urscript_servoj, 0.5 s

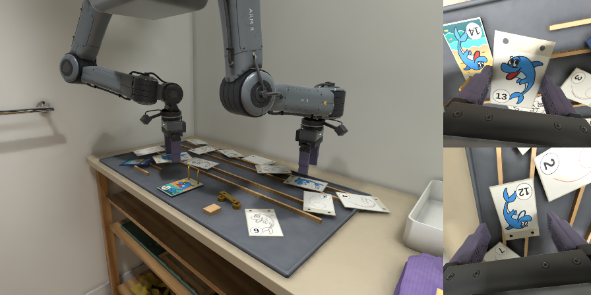R joints 0 2 13 89 -67 -88 -47, 392 -265 80, 0 0 -100, -98 -19 0, 94. L joints -20 29 -64 118 50 -81 -3, 122 100 89, 0 0 -100, 35 94 0, 79. Torso joints 622. Base. Camera -378 -634 372, 68 68 -28, 71 -71 1
servoj([-0.0005, 0.0316, 0.2285, 1.5506, -1.1696, -1.5357, -0.8258]) # right
rq_move(0) # right
servoj([-0.3476, 0.4978, -1.1226, 2.0631, 0.8691, -1.4201, -0.0466]) # left
rq_move(41) # left
set_torso([0.622])
set_base([0.000, 0.000, 0.0000])

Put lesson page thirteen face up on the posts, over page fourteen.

servoj([-0.0013, 0.0311, 0.2295, 1.5507, -1.1702, -1.5358, -0.8261]) # right
servoj([-0.3111, 0.4723, -1.0609, 2.0441, 0.5462, -1.4705, -0.3958]) # left
rq_move(63) # left
